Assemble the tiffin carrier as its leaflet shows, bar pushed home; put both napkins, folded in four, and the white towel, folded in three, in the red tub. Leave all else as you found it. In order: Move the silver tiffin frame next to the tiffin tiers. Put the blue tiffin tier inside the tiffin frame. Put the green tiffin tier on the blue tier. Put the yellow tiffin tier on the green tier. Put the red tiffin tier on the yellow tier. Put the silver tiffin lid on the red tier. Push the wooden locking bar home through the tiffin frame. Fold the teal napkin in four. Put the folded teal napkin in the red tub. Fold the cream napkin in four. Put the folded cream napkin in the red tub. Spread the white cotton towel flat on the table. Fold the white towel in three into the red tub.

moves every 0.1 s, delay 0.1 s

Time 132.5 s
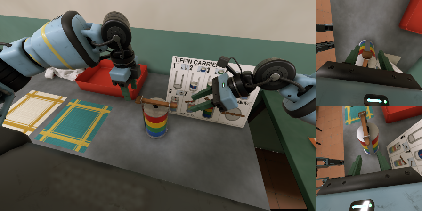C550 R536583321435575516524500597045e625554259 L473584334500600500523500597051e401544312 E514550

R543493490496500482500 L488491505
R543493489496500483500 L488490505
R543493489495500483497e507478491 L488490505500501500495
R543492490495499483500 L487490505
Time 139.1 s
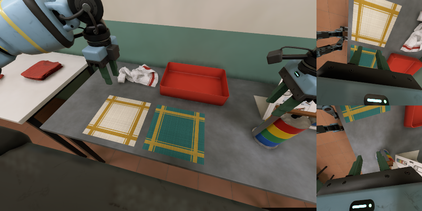C550 R587573309500600500524500597042e632536248 L459573340500600500524500597041e393538306 E514550

hold
hold
E491501
E470504
E449507
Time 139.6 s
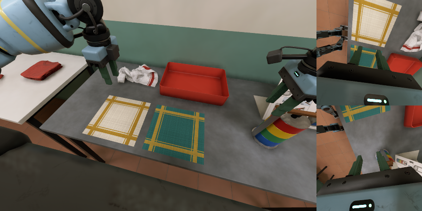C550 R586573310500600500522500598042e632536251 L457573339500600500522500598041e391538304 E513550

E443508
E458506
hold
hold
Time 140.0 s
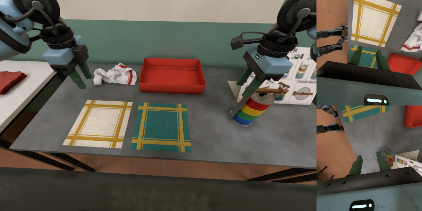C552 R568572326500600500501500600042e625535278 L435572328500600500501500600041e378538280 E501552

hold
hold
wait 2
R496504502 L503504503
R490509505 L508510507
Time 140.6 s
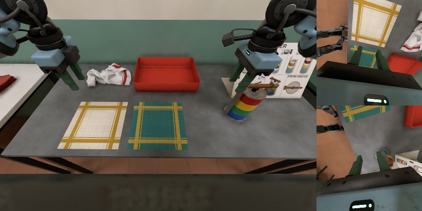C552 R566572327500600500500500600042e624535280 L433572327500600500500500600041e377538278 E500552

R481516510 L515519512
R474522514 L520525517
R470526515 L523529520
R469526516 L524530521
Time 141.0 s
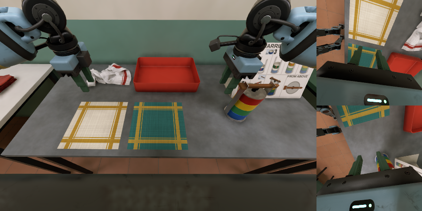C552 R559579331500600500500500600042e619537285 L439579332501600500500500600041e382540283 E500552

R470527517 L525530520
R473529519 L525530520
R475530521 L525531520
R478531522 L525531521501501500500
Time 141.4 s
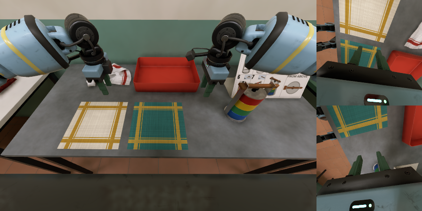C552 R544592340500600500500500600042e605544295 L451594342500600499499501600041e395548293 E500552

R481532524 L524531521
R483533525 L524530521
R485533525 L524530520
R487534524 L523532518
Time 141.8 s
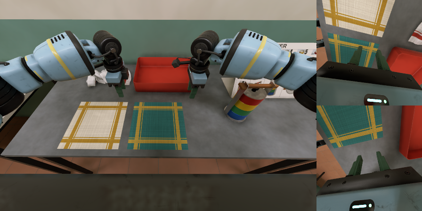C552 R537605349500600500500500600042e596549299 L461606350501600500500500600041e405552297 E500552

R489533519 L518531515
R492531514 L513529511501500501500
R496528508 L508527507
R498527504 L504526503
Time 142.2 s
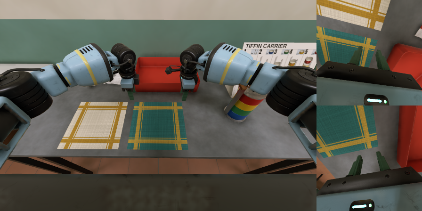C552 R532619357500600500500500600042e585556302 L469619357500600500500500600041e416558300 E500552

R499526502 L501525502
R500524500 L501524500
R500517500 L501518500
R500511500 L499511500
